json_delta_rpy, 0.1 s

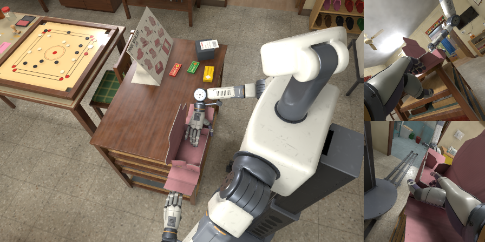R 375 -132 821, -21 15 -97, -13 97 18, 61, tips 79 57 92, 26 143 97, 4 123 124, -13 115 119, -39 123 85. L 301 226 817, 29 -75 -59, -21 55 -81, 62, tips 15 -9 124, 21 -86 125, 4 -86 125, -13 -87 121, -27 -92 108. Base. Camera 83 432 1965, 32 -44 -84, -86 -50 -7

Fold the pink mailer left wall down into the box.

{"right": {"grip": 0.48}, "left": {"position": {"x": 2.1, "y": -5.0, "z": 14.7}, "rotation": {"roll": 2.0, "pitch": 0.5, "yaw": -0.7}, "grip": 0.54, "thumb": {"thumb_x": 0.0, "thumb_y": -2.2, "thumb_z": 0.3}, "index": {"index_x": 0.0, "index_y": -3.1, "index_z": 0.2}, "middle": {"middle_x": 0.1, "middle_y": -2.0, "middle_z": 0.0}, "ring": {"ring_x": 0.0, "ring_y": -2.0, "ring_z": 0.0}}}
